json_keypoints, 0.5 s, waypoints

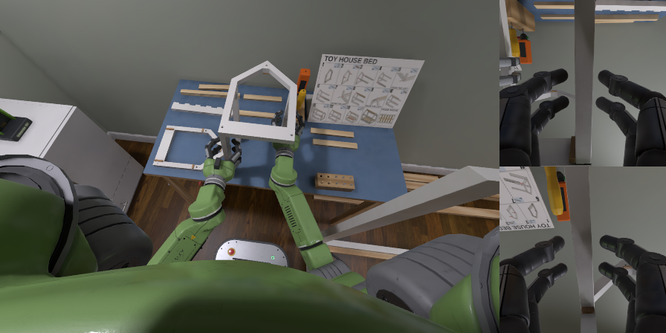R 597 -68 225, 100 -2 -3, 2 100 5, 39, tips 19 -28 147, 18 27 147, -18 28 147, -18 -28 146. L 439 133 242, 97 1 -26, -1 100 2, 34, tips 18 25 146, 18 -25 147, -18 -25 146, -18 25 146. Base. Camera 94 9 814, 43 6 -90, 13 -99 0
{"right": {"points": [476.6, -66.1, 228.0, 596.0, -97.9, 223.5, 597.1, -38.8, 226.5], "thumb": [18.8, -27.8, 146.7], "index": [18.4, 27.4, 146.7], "middle": [-18.4, 27.5, 146.6], "ring": [-18.4, -27.9, 146.3]}, "left": {"points": [322.9, 132.1, 273.2, 438.7, 160.1, 242.7, 439.0, 106.6, 241.7], "thumb": [18.2, 24.6, 146.3], "index": [18.4, -24.9, 146.6], "middle": [-18.4, -24.8, 146.1], "ring": [-18.4, 24.8, 146.1]}, "base": [0.0, 0.0, 0.000]}

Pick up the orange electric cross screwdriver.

{"right": {"points": [321.2, -81.5, 131.3, 427.0, -142.2, 162.2, 430.4, -73.4, 193.3], "thumb": [18.8, -35.5, 146.6], "index": [18.4, 35.2, 146.7], "middle": [-18.4, 35.4, 146.6], "ring": [-18.4, -35.7, 146.3]}, "left": {"points": [321.8, 131.9, 273.6, 437.6, 160.2, 243.2, 437.9, 106.0, 242.2], "thumb": [18.2, 25.0, 146.0], "index": [18.4, -25.5, 145.9], "middle": [-18.4, -25.1, 146.2], "ring": [-18.4, 24.9, 146.1]}, "base": [0.0, -0.1, 0.000]}
